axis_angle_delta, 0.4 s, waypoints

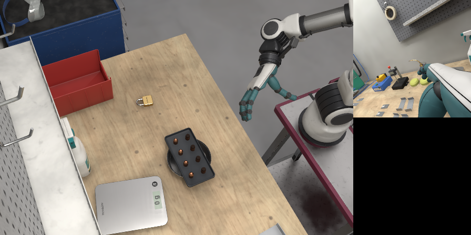R 573 -93 300, -2 88 -48, 100 6 6, 96, tips 15 -35 109, 21 128 109, 4 126 111, -13 126 109. Camera 1106 343 1300, -23 -45 -86, -91 41 3

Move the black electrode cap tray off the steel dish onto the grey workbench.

position: 0.8 -0.2 -0.6; rotation: -0.99 -0.03 -0.11 2.3; thumb: 0.0 0.9 0.7; index: 0.0 -1.1 0.8; middle: 0.0 -0.9 0.8; ring: 0.0 -0.9 0.7
